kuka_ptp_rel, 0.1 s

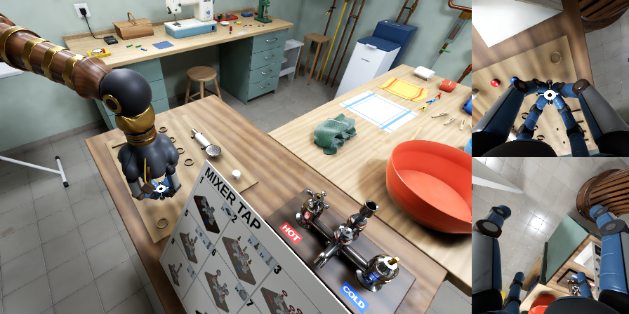R joints -37 104 81 116 74 92 9, 557 -415 324, 0 0 -100, 0 100 0, 195, tips 0 -110 179, 109 0 179, 0 109 179, -109 0 179. L joints 93 89 -106 136 -103 79 -99, 420 440 78, 0 0 -100, -80 -60 0, 20, tips 0 19 178, 20 -1 179, 0 -21 179, -20 0 178. Torso joints 350. Base. Camera 439 43 569, 32 62 -71, 91 -41 4

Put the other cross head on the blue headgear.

L: PTP_REL {A1 -1.95, A2 0.96, A3 2.43, A4 -1.52, A5 2.86, A6 0.88, A7 0.76}
L: GRIP(5.5)
